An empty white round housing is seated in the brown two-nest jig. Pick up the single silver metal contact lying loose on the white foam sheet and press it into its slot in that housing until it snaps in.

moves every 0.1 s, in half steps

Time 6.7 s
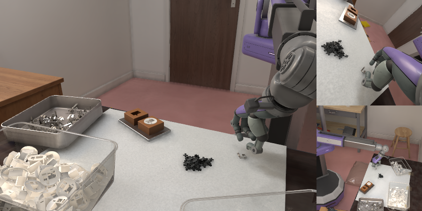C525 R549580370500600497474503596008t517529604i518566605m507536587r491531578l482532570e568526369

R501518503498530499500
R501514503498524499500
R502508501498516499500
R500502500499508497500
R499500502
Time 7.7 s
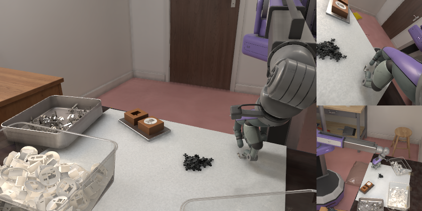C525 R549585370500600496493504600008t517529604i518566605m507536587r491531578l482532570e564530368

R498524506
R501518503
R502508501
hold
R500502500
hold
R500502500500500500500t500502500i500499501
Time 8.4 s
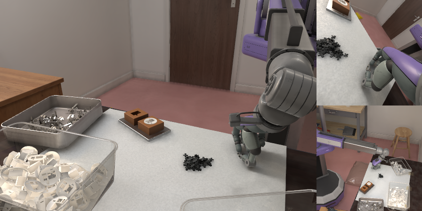C525 R549588370500600496492504600008t517529604i518566605m507536587r491531578l482532570e564534369

R500502500503500499500t500505500i500496500
R502502501504500500500
Ri500496500
Rt500501500i500500501
Rt500499499i500498500m500500499r500500499
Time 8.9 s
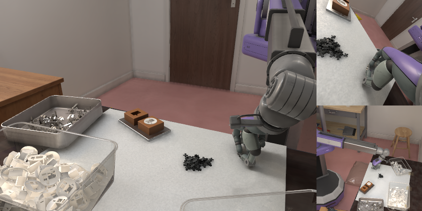C525 R549589371500600499492501600002t517533604i518563605m507536587r491531578l482532570e564534367

Rt501501498i501497499m500498496r500499496l501500497
Rt501502498i501496498l502499496
Rm500498496r500499496
Rt500502499i500497499l501500498
R499498502t500501500i500499500m500500501r500500501l500501501
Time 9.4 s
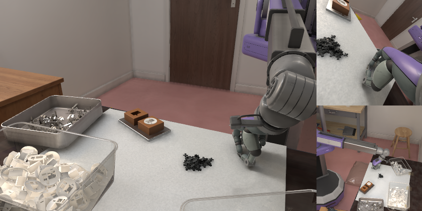C525 R549589370500600499492502600001t518533604i518563604m507534582r491530574l483531566e564534367

R499496502t500499500i500500501m500501502l499501502
Ri500501500
R500494500500498500500t500498500
R502494501502494501500t500498500i500502500l500500501
R504494500502490501500t500498500i500503500m500501502r500501501l500500502
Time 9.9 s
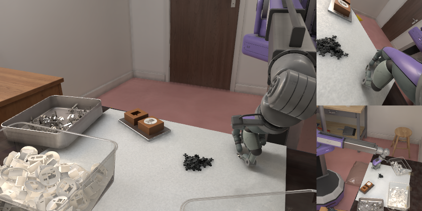C525 R549588370500600499489501599004t518531603i518564605m507535584r491530576l482532568e564534367

R504498500502492501500
R502500501i499501500r500501501l501501502
R501502503r500500501
R499504502m499501501
Rl500500501
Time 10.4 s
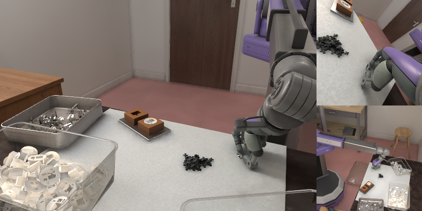C525 R549589370500600500487500599007t518530603i518566604m507536586r492531578l482532570e566535367

hold
Ri500500501
hold
Rt500501501i500499501
Rt500505501i501496500
hold
Ri501495500
Ri500496500
R499500502t500501499i500496499
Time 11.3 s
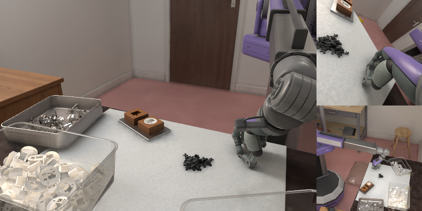C525 R549589370500600500487500599000t518535605i519561604m506537587r492531578l482532570e565535367

Rt500502499i500495499
Rt500503500
Rt500500499i500499500
Rt500502498i500498499m501498497r500499496l501500498
Rm501498496l502499496
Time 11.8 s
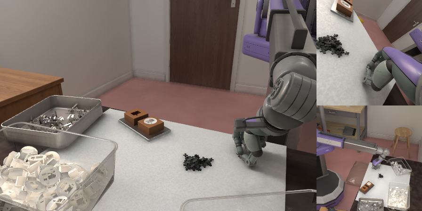C525 R549589370500600500487500599000t518535604i519558604m506536586r492531578l482532570e565535367

Rt500504499i500497499m500498496r500499496
Rm500498496r500499496l501499496
Rm500498496r500499496
Ri501497498m500499496r500499496l501500497
R500500500m500499496r500499496l501500498
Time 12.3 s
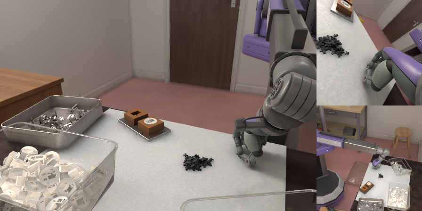C525 R549589370500600500487500599000t517536604i519558604m507533580r492530572l483531564e565535367

hold
Rm500500497r500500497l501500499
hold
hold
R501494503498492499500
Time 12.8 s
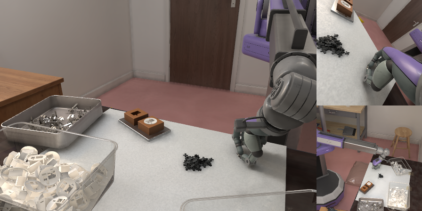C525 R549589370500600500486500599000t517537604i520557603m507533576r492529569l483531561e565535367

R499490502498484499500
R499484502498480499500t501502498i500498500r500500498
R499484502498480499500m500500501r499500499l500500501
R501484503498482499500m500500502l500501502
R501486503497484501500t500501499r499501500
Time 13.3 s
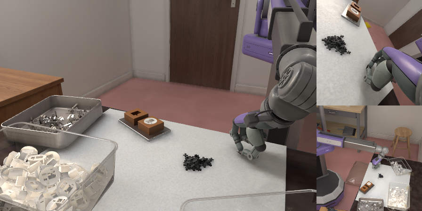C525 R549585370501600498470502595000t519537603i519558604m507533577r492529569l483531562e569532369

hold
hold
hold
R499496502502488501500
R499496504503476499500
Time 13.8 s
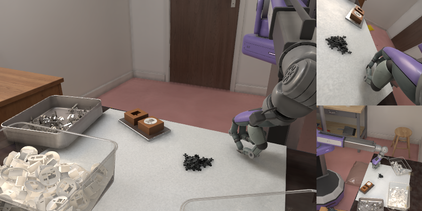C525 R549585370501600499462501592000t519537603i519558604m507533577r491530570l482531563e570531370

R499496504503468499500
R500494504501462498500
R500494504502460501500
R500494506502460501500
R500496506502462501500
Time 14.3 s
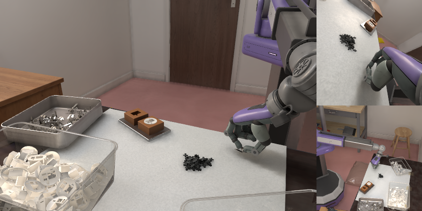C525 R549584371502600501433500574000t519537603i519558604m507533577r491530570l482531563e576530376

R500496506501462498500
R500494504503462499500t499501500i500496497l501500501
R500494504502462501500
R500496506502460501500
R498496506501460498500t500502499i501496498
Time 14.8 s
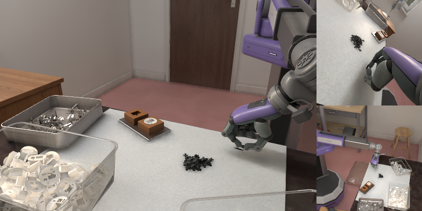C525 R549583372502600504411499546000t518537604i519557603m507533577r491530570l483531563e581530384

R499494504503462499500t500503499m500500499r500500498l501500500
R500494504502462501500r500500497
R500496504504462501500l501500499
R500496504506462502500m500500499
R500496504506462502500
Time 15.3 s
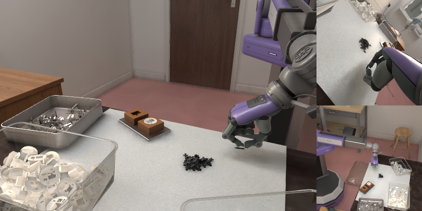C525 R548582373499600509401498513000t518537604i519557604m507533576r492530569l483531561e584529392

R500496504506462502500
R499496502507462503500
R499498502509462504500
R499498502509462504500
R501498503511464504500
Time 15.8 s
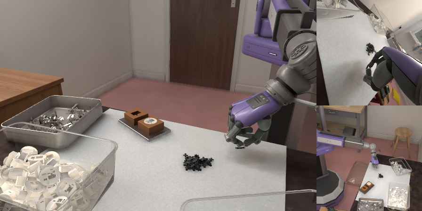C525 R548582373493599515402496481000t518537604i519557604m507533576r492530569l483531561e586530399

R501498503511464506500
R502498501511464506500
R500496500512464507500
R500498500512464507500
R501498503512466507500
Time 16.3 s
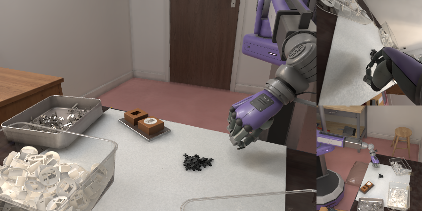C525 R548582373480595522416495447000t518537604i519557604m507533576r492530569l483531561e587530404

R501498503512464509500
R502498501512464509500
R502500501512464509500
R501500503513466511500
R501500503512466513500
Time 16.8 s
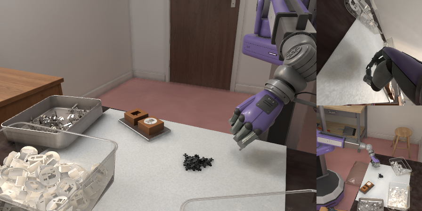C525 R548582374464590524437496422000t518537604i519557604m507533576r492530569l483531561e588532409

R502500501511466515500
R501500503511468517500
R501500503510468519500
R502500501507468520500
R504502501507470522500
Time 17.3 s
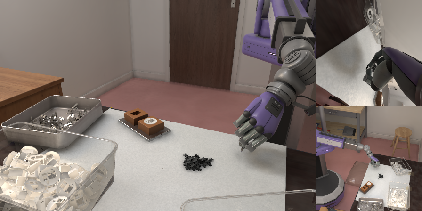C525 R547582373445581519461496408000t518537604i519557604m507533576r492530569l483531561e590535414

R503502503505472526500
R503502503505472526500
R503504503505472526500
R501504503505472526500
R501504503505472527500
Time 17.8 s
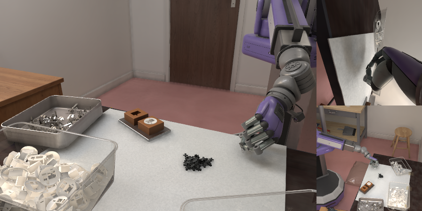C525 R547583373422563505490495401000t518537604i519557604m507533576r492530569l483531561e593542421

R501504503505472527500
R500502504505472526500
R499502504506476524500
R499502504504480519500
hold
